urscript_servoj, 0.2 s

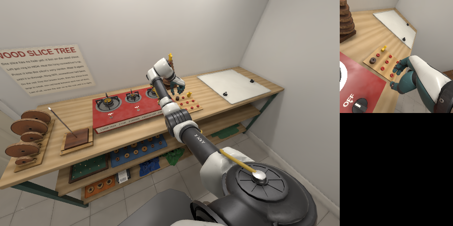R joints 62 15 51 -30 -103 76, 588 -479 165, 0 0 -100, -12 -99 0, 27, tips 14 26 124, 23 67 125, 6 68 126, -10 40 66, -21 39 60. Torso joints 308. Base. Head -36 41. Camera 92 -53 611, 57 -43 -70, -58 -81 4
servoj([1.0790, 0.2656, 0.8822, -0.5214, -1.8042, 1.3199])
rq_move(184)
set_thumb([0.014, 0.026, 0.124])
set_index([0.023, 0.067, 0.125])
set_middle([0.006, 0.068, 0.126])
set_ring([-0.010, 0.040, 0.066])
set_little([-0.021, 0.039, 0.060])
set_torso([0.308])
set_base([0.000, 0.000, 0.0000])
set_head([-0.6199, 0.7226])

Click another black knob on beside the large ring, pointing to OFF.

servoj([1.0239, 0.3422, 0.9696, -0.4555, -1.8107, 1.2603])
set_thumb([0.015, 0.025, 0.125])
set_ring([-0.010, 0.040, 0.065])
set_base([0.000, 0.000, 0.0001])
